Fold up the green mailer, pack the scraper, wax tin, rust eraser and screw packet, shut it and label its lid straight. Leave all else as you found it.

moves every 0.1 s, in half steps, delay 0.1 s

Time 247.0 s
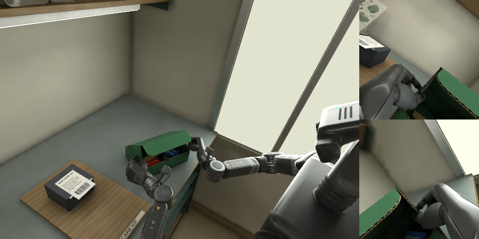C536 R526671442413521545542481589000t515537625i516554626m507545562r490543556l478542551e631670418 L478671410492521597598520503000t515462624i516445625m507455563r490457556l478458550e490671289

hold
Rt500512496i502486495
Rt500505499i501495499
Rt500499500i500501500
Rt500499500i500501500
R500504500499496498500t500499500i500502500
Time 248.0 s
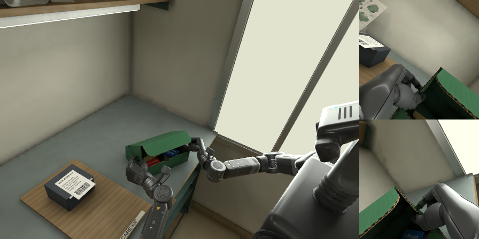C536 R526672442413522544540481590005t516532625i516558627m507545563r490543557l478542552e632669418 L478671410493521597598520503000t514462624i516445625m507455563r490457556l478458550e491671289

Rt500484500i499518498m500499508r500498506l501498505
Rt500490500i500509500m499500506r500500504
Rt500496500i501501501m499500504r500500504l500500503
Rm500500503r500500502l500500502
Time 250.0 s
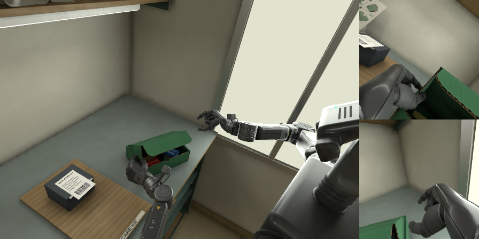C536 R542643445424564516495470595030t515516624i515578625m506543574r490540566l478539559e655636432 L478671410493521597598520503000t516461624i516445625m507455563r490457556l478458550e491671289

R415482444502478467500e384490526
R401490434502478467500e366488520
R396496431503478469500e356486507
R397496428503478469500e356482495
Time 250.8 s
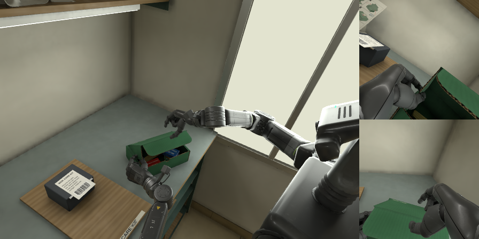C536 R505641421457590498456480588030t515516624i515578625m506543574r490540566l478539559e607629436 L478671411493521597598520503000t516461624i516445625m507455563r490457556l478458550e491671289

R425530447502486479500
R442544458503490486500
R469544476509494499500
R490532490517498510500
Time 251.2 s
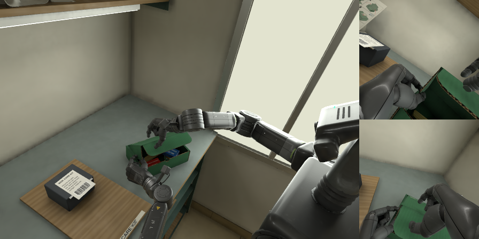C536 R490648411470595496446486583030t515516624i515578625m506543574r490540566l478539559e588626428 L478671410493521597598519503000t516461624i516445625m507455563r490457556l478458550e491671289

R501522502521500517500
R501522504519500516500
R495524511507500507500
R493524517496500498500
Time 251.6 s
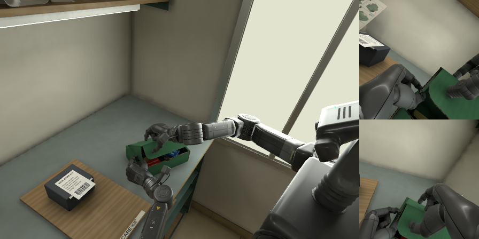C536 R489652412461592508447471580030t515516624i515578625m506543574r490540566l478539559e588630428 L478671410493522597598519503000t516461624i516445625m507455563r490457556l478458550e491671289

R489524522486500490500t499500500 Lt501489496i502511496
R489522522481500486500e497494499 Lt500493498i501507498
R490518521478502486500 Lt501494498i501506498m500500501r500501501l501500501
R493514517482502488500t499503501 Li501506498l501501501
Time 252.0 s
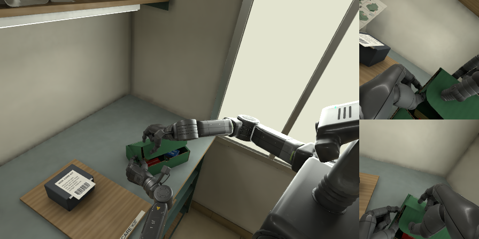C536 R487656415468595498445483582033t515513624i515578625m506543574r490540566l478539559e588631427 L478672410493522597598519503000t514462624i516445625m507455563r490457556l478458551e491671289

R496510512489500491500 Lm500500502r500501501l501501502
R498506508495500496500t499506500 Lr500500501
Rt499508500
Rt499509500 Lt502492498
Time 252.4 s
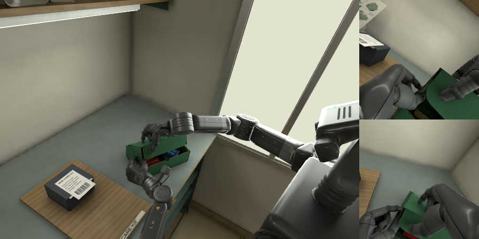C536 R486658416473596491444492583035t515511625i515578625m506543574r490540566l478539559e586630427 L478672411493522597598519502000t514462624i516445625m507455565r490458557l479459552e491671289

Rt499510500 Lt502491497i501508497
Rt499510499 Lt501495499i501505499
Rt499510499 Lt500499500i500501500
Rt499510499 Lt500501500i500499500
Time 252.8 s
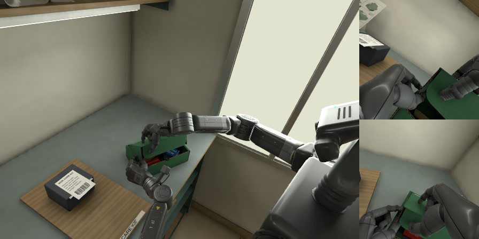C536 R486658416473596491444492583032t515514625i515578625m506543574r490540566l478539559e586630427 L478672411493522597598519502000t515462624i516444626m507455565r490457558l479459552e491671289

Rt499509499 Lt500502500
Lt500503500i500499499
Lt500503500i500498500
Rt499507499 Lt500508500i499491499m500501503r500500502l500501502
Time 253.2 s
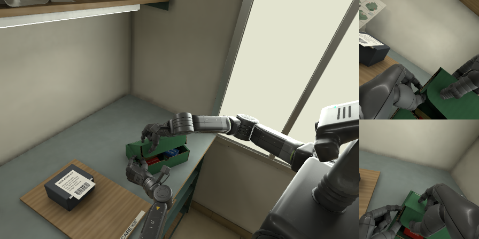C536 R486658416473596491444492583030t515517625i515579626m506543574r490540566l478539559e586630427 L478672411494522597598519502001t514465624i516442625m507455565r490457558l479459552e490671289

Ri500498500 Lt500510500i499489500m500501505l500500503
Ri500497500 Lm499499504r500503504l500501503
Lt501505500m499499503r500502504l500500503
Ri500496499 Li500499500m500500502r500500503
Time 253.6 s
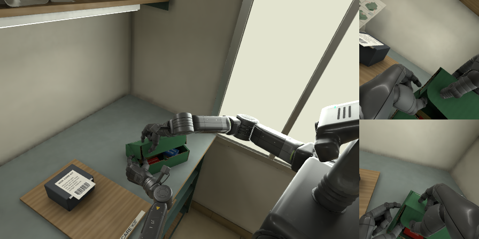C536 R486658416473596491444492583030t515517624i515580626m506543574r490540566l478539559e586630427 L478672411494522597598519502016t514474624i515431625m506455570r490459561l478460556e490671289

Rt499505499i501495499 Lm500500502r500499503l500500502
L504498492m500500502r500500502
Rt498505499i501495500 L508498480m500500502r500500502l500500501e514514481
L508496463r500501501l501500501e516518463
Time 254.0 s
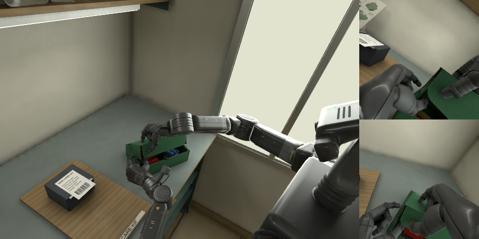C536 R486658416473596491444492583030t515517624i515579625m506543574r490540566l478539559e586630427 L478672410494522597598519502018t515475624i515430625m506455572r490459565l478460558e490671288

Ri500495500 L500492444r500501501
Rt498505500 L481486433m500501501
R504500502 L452480431l500501501
Ri500494500 L444480444m500501501e490480436
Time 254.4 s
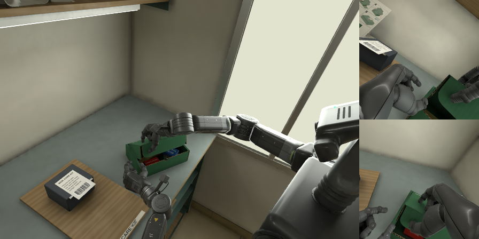C536 R486658416473596491444491583030t515516624i515579625m506543574r490540566l478539559e586630427 L476670399494523597598519502017t515476624i515430625m506456573r490460566l479460559e491672278

L464486469e499492464
Ri501494500 L490494490
Rt498505499
hold
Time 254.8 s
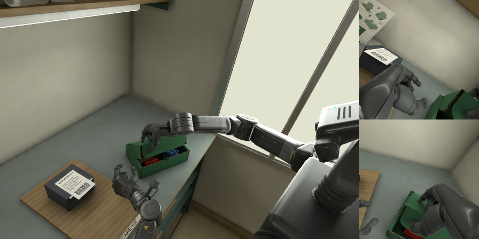C536 R486658416473596492444491583030t515516624i515578626m506543574r490540566l478539559e586630427 L469668393494522597598519502017t515476624i515430625m506457574r490460566l478461560e490670270

hold
hold
L506498501
Rt499505500i501494499
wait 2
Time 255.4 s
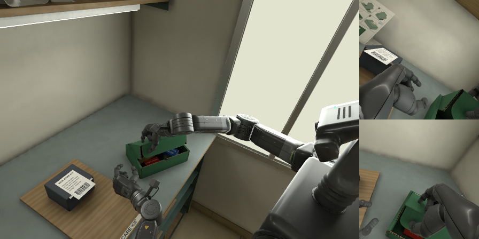C536 R486658416473596492445491583030t515516624i515578626m506543574r490540566l478539559e586630427 L469668393494522597598519502017t515476624i515430625m506457574r490460566l478461560e490670270

R508514502513506508500i500494499 L491488480493498505500
R511528502523510516500 L478478457486496507500
R515534497528508520500t498506499i500496500 L462464431477494513500
R514530493524504517500i500496500 L456460419473494517500e461422430
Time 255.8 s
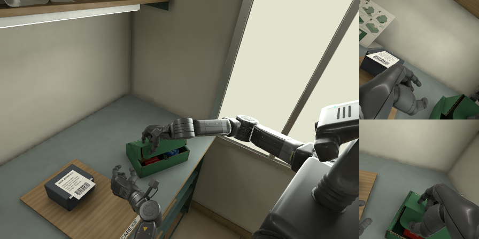C536 R486660416468595500448483583030t515515625i515576625m506543574r490540566l478539559e587632427 L467667390492526596598521502017t515476624i515430625m506457574r490460566l478461560e488667267

R513530491523502516500 L453460418470494516500e463414428
R512530492521500512500i500496500 L457462423468494517500e471416437
R515524490510500508500i500496500 L467468442468492517500e480434458
R518516488500500500500t499506500i500496500 L474472459466492518500
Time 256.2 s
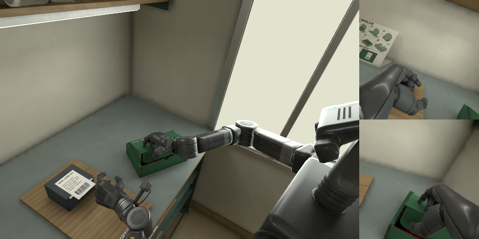C536 R488665414459590515451464580029t515516624i515577625m506543574r490540566l478539559e589638426 L457660374484543589595533501017t515476624i515430625m506457574r490460566l478461560e481652254

R515512490488502494500 L484478477466492518500
R509508496482500488500 L489480484466492518500
R504504502478500486500i500493499 L493482490468492517500
R504502502478500486500t500503500e497488502 L494484495469492519500
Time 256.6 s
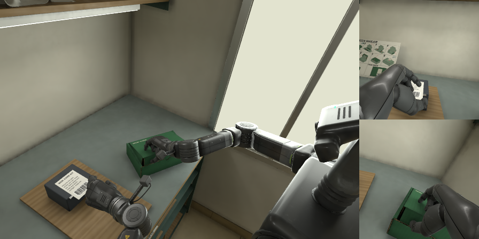C536 R489668412461591511451469581029t514518624i515580626m506543574r490540566l478539559e590639426 L452657367473559576589545497017t515476624i515430625m506457574r490460566l478461560e478644252

R503504501478500486500i500492499 L497486499469492519500
R503506501478500486500t501501499 L498486501466492518500
R504508499475500485500t501500499 L499486503466492518500
R504508499475500485500 L498488504466492518500
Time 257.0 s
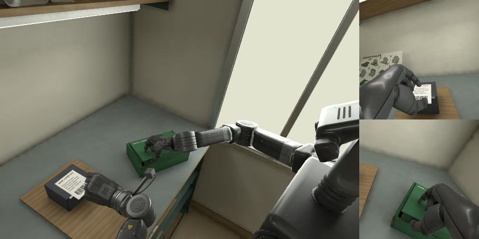C536 R490669412470595497448486585027t514519624i515578625m506543574r490540566l478539559e589637426 L450654366461569560583555491017t515476624i515430625m506457574r490460566l478461560e476643257

R503510501474500484500t501499500 L499490506466492518500
R503512501473500482500t501497501 L499488506466492518500e486496543
R503512501481500486500i500498500 L501490504469492519500e487494541
R503506501490500492500i500499500 L501490504469492519500
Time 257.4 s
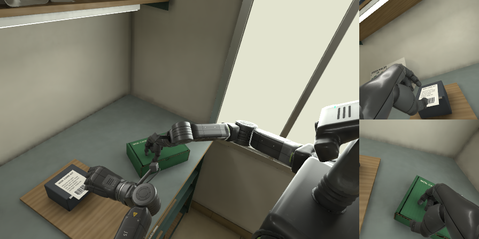C536 R490671412480596480448506585026t515518624i515574625m506543574r490540566l478539559e588637425 L449653366448575541576562482017t515476624i515430625m506457574r490460566l478461560e473644265

R511488505t500499500i500501500 L501490504468492517500
R520466511 L499490506466492518500
R535446522i500503500e526472523 L499490506466492518500
R548438530i500503501 L502492506468492517500
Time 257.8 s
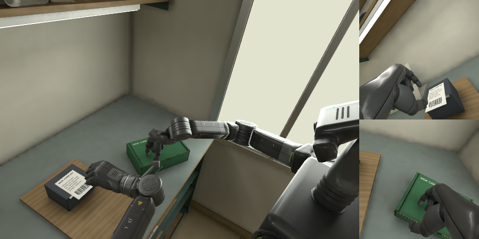C536 R492669412483596476448512585028t515516625i515574625m506543574r490540566l478539559e588636426 L448651366437574522569567472017t515476624i515430625m506457574r490460566l478461560e472643273

R564444541 L502492503479494512500
R575458548i500502500
R582468553
R585470553
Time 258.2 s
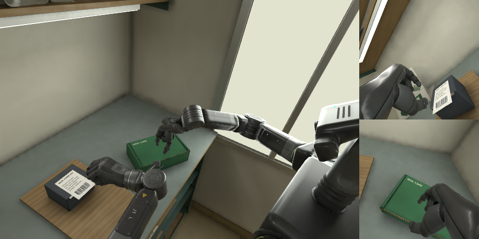C536 R503659419482596476448512585030t515516624i515577626m506543574r490540566l478539559e598632432 L447650366430571509564568464017t515476624i515430625m506457574r490460566l478461560e471642278

R585474553e585488529
R585474553e587484525
R585474553e590482521
R580476549e582488514
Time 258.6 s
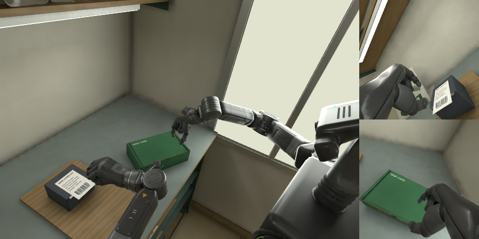C536 R520654429482596476448512585030t515516624i515578625m506543574r490540566l478539559e615629438 L447650366430571509564568464017t515476624i515430625m506457574r490460566l478461560e471642278

R553484534
R522492514
hold
hold
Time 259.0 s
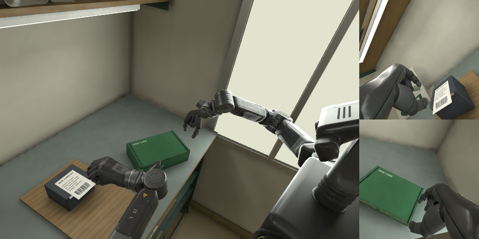C536 R531651436482595476448512585030t515516624i515578625m506543574r490540566l478539559e627628439 L448650366430571509564568464017t515476624i515430625m506457574r490460566l478461560e471642278

hold
hold
hold
R503496498 L502498496
hold
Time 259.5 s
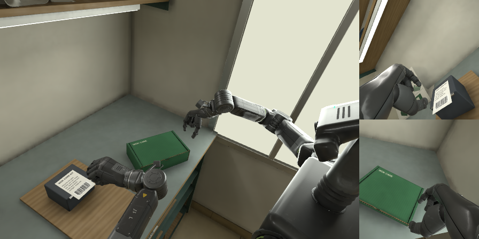C536 R531651436483596476448512585030t515516624i515578625m506543574r490540566l478539559e627628439 L448650366430571509564568465017t515476624i515430625m506457574r490460566l478461560e471642278

R503498498 L501498497
hold
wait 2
L500516500
L497536499
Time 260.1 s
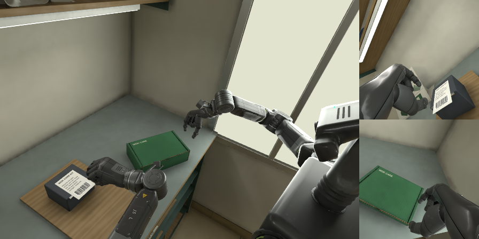C536 R531651436483596476448512585030t515516624i515578625m506543574r490540566l478539559e627628439 L447650366430571509564568464017t515476624i515430625m506457574r490460566l478461560e471642278

L494556499
L490562500e508518494
L484556501e507512495
L477548501
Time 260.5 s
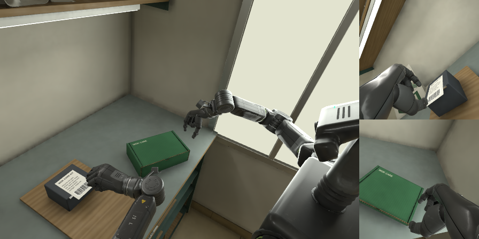C536 R531651436483596476448512585030t515516624i515578625m506543574r490540566l478539559e627628439 L446660366430571509564568465017t515476624i515430625m506457574r490460566l478461560e473646277

L472536502
R502498499 L472530502
L481516501
hold
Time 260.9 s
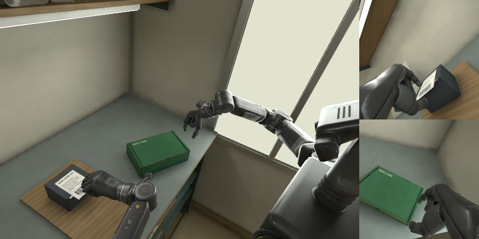C536 R531651436483596476448512585030t515516624i515578625m506543574r490540566l478539559e627628439 L441669367430571509564568465017t515476624i515430625m506457574r490460566l478461560e474648276

hold
hold
Lt500498500i500503500
Lt500496500i500505500
Lt500496500i500505500
